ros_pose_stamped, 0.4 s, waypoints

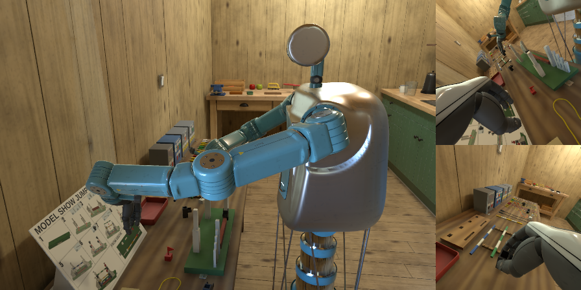R 486 -261 150, 45 -2 -89, -5 -100 0, 17, tips 15 29 124, 21 61 125, 4 62 125. L 579 261 211, -1 0 -100, -2 100 0, 33, tips 15 -23 124, 21 -71 126, 4 -70 125. Base. Camera 206 1071 725, 14 -94 -30, -99 -14 -1
right_pose: {position: {x: 0.4864, y: -0.2609, z: 0.1497}, orientation: {x: 0.972, y: -0.024, z: 0.234, w: 0.006}}
right_gripper: {position: 0.0170}
right_thumb: {thumb_x: 0.0152, thumb_y: 0.0291, thumb_z: 0.1242}
right_index: {index_x: 0.0209, index_y: 0.0605, index_z: 0.1251}
right_middle: {middle_x: 0.0041, middle_y: 0.0617, middle_z: 0.1249}
left_pose: {position: {x: 0.5794, y: 0.2614, z: 0.2114}, orientation: {x: 0.011, y: -1.000, z: -0.001, w: 0.004}}
left_gripper: {position: 0.0328}
left_thumb: {thumb_x: 0.0148, thumb_y: -0.0227, thumb_z: 0.1245}
left_index: {index_x: 0.0210, index_y: -0.0706, index_z: 0.1257}
left_middle: {middle_x: 0.0039, middle_y: -0.0704, middle_z: 0.1253}
base: {forward: 0.0000, left: 0.0000, turn_left: 0.000}

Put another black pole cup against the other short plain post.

right_pose: {position: {x: 0.4941, y: -0.1495, z: 0.1760}, orientation: {x: 0.953, y: 0.188, z: 0.231, w: -0.048}}
right_gripper: {position: 0.0025}
right_thumb: {thumb_x: 0.0171, thumb_y: 0.0450, thumb_z: 0.1195}
right_index: {index_x: 0.0204, index_y: 0.0497, index_z: 0.1213}
right_middle: {middle_x: 0.0039, middle_y: 0.0564, middle_z: 0.1229}
left_pose: {position: {x: 0.5797, y: 0.2617, z: 0.2112}, orientation: {x: 0.009, y: -1.000, z: -0.003, w: 0.004}}
left_gripper: {position: 0.0330}
left_thumb: {thumb_x: 0.0150, thumb_y: -0.0220, thumb_z: 0.1245}
left_index: {index_x: 0.0210, index_y: -0.0707, index_z: 0.1257}
left_middle: {middle_x: 0.0039, middle_y: -0.0705, middle_z: 0.1252}
base: {forward: -0.0001, left: -0.0011, turn_left: 0.000}
